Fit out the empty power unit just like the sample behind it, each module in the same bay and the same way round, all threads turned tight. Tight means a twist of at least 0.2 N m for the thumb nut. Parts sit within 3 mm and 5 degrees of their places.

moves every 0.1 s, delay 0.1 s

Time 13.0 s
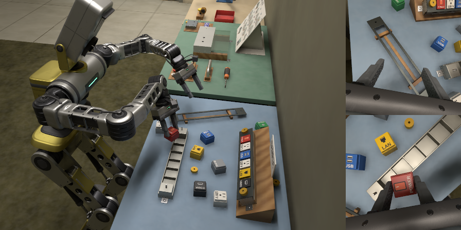C536 R504712514525593473428500431044e463661460 L531702576553576463443500418079e465677655

R512495508500544499500e508479539
R512496509500543499500e506487538
R511499508500540500500e505493537
R510502507500535500500e503498532
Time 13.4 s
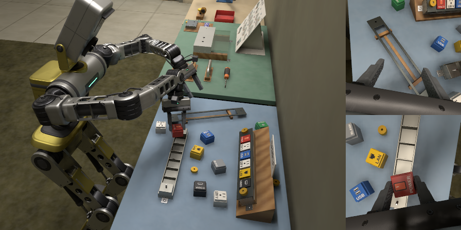C536 R509711518504593462401499488044e467654477 L531702576553577463443500417079e465677655

R507507505500522499500
R504512502501510499500
R502510500
R500504500500501500500
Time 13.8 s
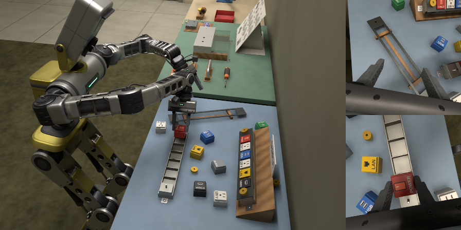C536 R512714520493593463402500517044e468655486 L531702576553577463443500418079e465677655

R500500500
hold
R500500500
R500502500
R500504500
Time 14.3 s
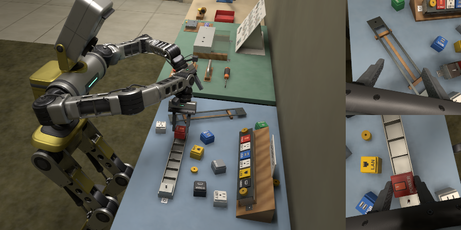C536 R512715520493593463402500518044e468656487 L531702576553576463443500418079e465677655

R500505500
R500506501
R500506501
R500505500
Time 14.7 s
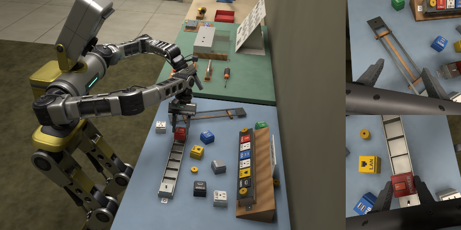C536 R512717520493593463402500518044e468657487 L531702576553576463443500418079e465677655

R500505500
R500505500
R500505500
R499505500
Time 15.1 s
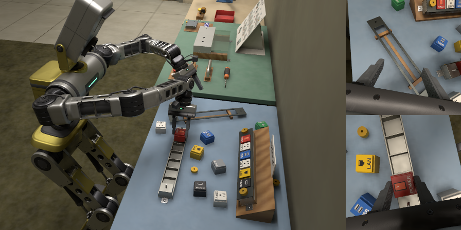C536 R512719520493593463402500518044e468658487 L531702576553577463443500418079e465677655

R499506500
R500506500
R500505500
R500505500
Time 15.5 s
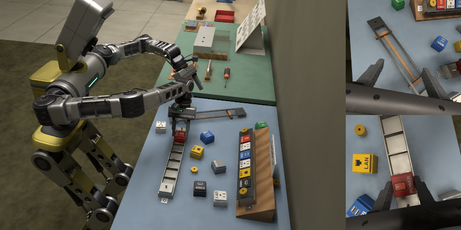C536 R512722520493593463402500518044e468659487 L531702576553577463443500418079e465677655

R500505500
R500505500
R500503500
hold
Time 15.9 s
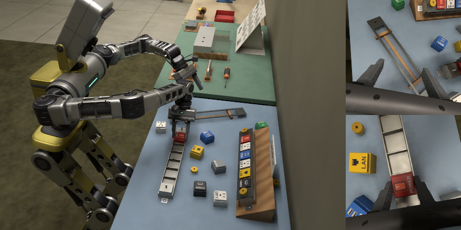C536 R512724520493593463402500518044e468660487 L531702576553576463443500418079e465677655

hold
R500501500500500500514
hold
hold
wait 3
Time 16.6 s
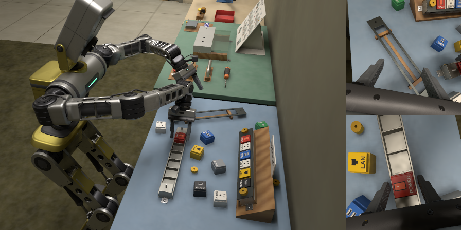C536 R512724520493593463402500518058e468661487 L531702576553577463443500418079e465677655

R500496500
R500490500
R498481502499494500500
R494474505497484500500
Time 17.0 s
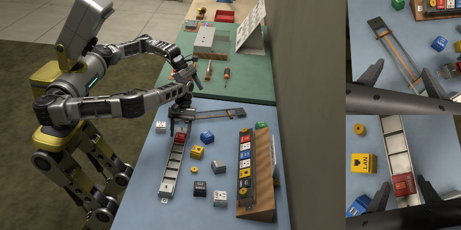C536 R512721520494593463401500517058e468660487 L531702576553577463443500418079e465677655

R490475509495474500503
R486485512494466500500
R485495514493462499500
R485500516493460498500
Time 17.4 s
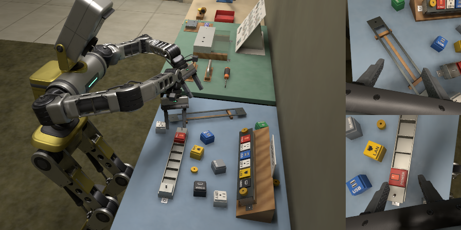C536 R507713524512590457403500474061e467652485 L531702576553576463443500418079e465677655

R485502517493460497500
R485502518494461495500
R485503518495461495503
R485503519496460494500
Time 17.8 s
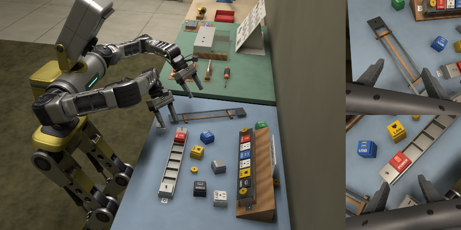C536 R500713532542584465435500424061e466646484 L531702576553576463443500418079e465677655

R485503520497462494500
R486502518498466495500
R488502514499474496500e497494491
R492501509500483497500e497495495
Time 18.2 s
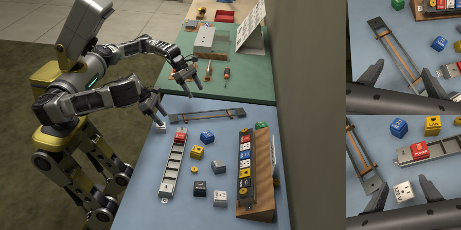C536 R494715540562578490485500401064e464643479 L531702576553576463443500418079e465677655

R496500506500491498500
hold
R500500500500499500500
hold
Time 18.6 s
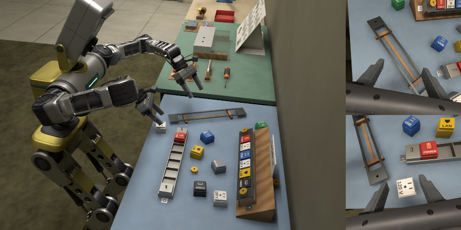C536 R492715542565576498497500400064e463642478 L531702576553577463443500418079e465678655

hold
R500505500
R501510500
R501517500
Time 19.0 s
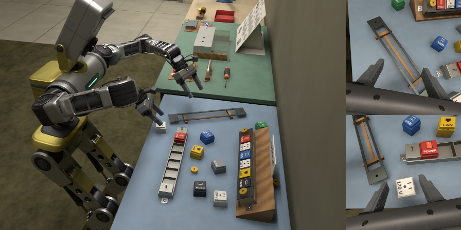C536 R492716542564576498497500400064e464642478 L531702576553576463443500418079e465677655

R500521500
R500519500
R500513500
R500506500
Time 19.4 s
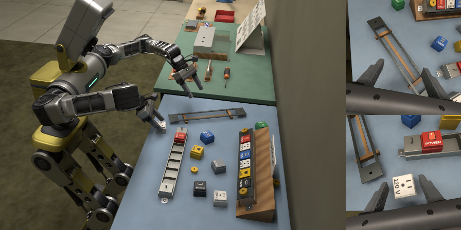C536 R492724542564576498497500400064e465647480 L531702576553577463443500418079e465677655

hold
R500500500
R500500500500499500466
hold
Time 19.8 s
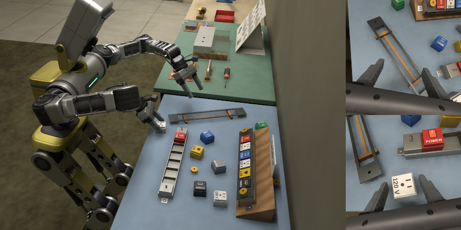C536 R492725542565576498497500400061e466648480 L531702576553576463443500418079e465677655

hold
hold
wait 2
R500493500
R501484499500499500500
